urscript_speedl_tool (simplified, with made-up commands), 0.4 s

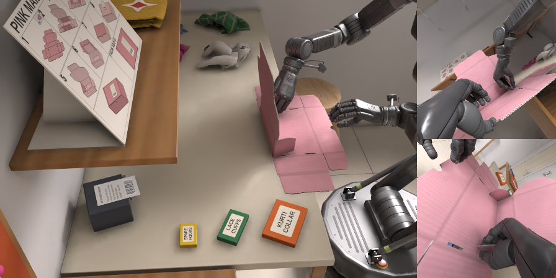R 219 932 1209, -35 94 4, -15 -2 -99, 0, tips 14 36 124, 21 49 123, 5 50 124, -12 50 122, -27 50 109. L 406 913 1123, -77 63 9, 62 78 -7, 34, tips 15 -23 124, 21 -71 125, 4 -72 125, -12 -73 121, -27 -75 109. Base. Camera 1750, -2 66 75, 100 2 0

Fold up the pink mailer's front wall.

right: speedl(in_tool([0.000, 0.000, 0.000, 0.00, 0.00, 0.00]), a=5)
right: rq_move(254)
right: set_thumb([0.000, 0.000, 0.000])
right: set_index([0.000, 0.000, 0.000])
right: set_middle([0.000, 0.000, 0.000])
right: set_ring([0.000, 0.000, 0.000])
right: set_little([0.000, 0.000, 0.000])
left: speedl(in_tool([0.009, -0.036, 0.065, -0.06, 0.03, 0.03]), a=5)
left: rq_move(162)
left: set_thumb([0.000, 0.000, 0.000])
left: set_index([0.000, 0.000, 0.000])
left: set_middle([0.000, 0.000, 0.000])
left: set_ring([0.000, 0.000, 0.000])
left: set_little([0.000, 0.000, 0.000])
set_base([0.000, 0.000, 0.000])
